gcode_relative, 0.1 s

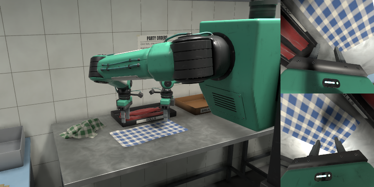R 613 -52 69, -1 -1 -100, 67 -74 0, 50. L 722 155 69, 0 0 -100, -67 75 0, 50. Base. Camera -421 677 567, 85 -46 -27, -48 -87 -3

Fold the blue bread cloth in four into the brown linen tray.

T1 G91 G1 X-8.4 Y9.3 Z-1.6 A0.0 B-0.1 C-4.4 S49.7
T2 G91 G1 X0.0 Y-8.6 Z-1.3 A0.1 B0.0 C-3.9 S49.9
